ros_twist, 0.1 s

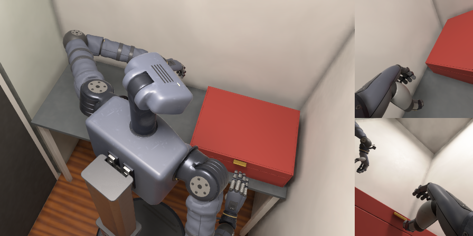R 327 -262 167, 91 37 -18, 17 6 98, 73, tips 15 3 124, 21 90 126, 4 91 125, -13 91 122, -28 93 108. L 521 222 273, 8 -2 -100, -97 24 -9, 58, tips 15 -10 125, 21 -83 125, 4 -83 125, -13 -84 122, -28 -85 109. Base. Camera -324 -343 1484, 47 29 -83, 61 -79 7

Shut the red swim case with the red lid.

finished: true
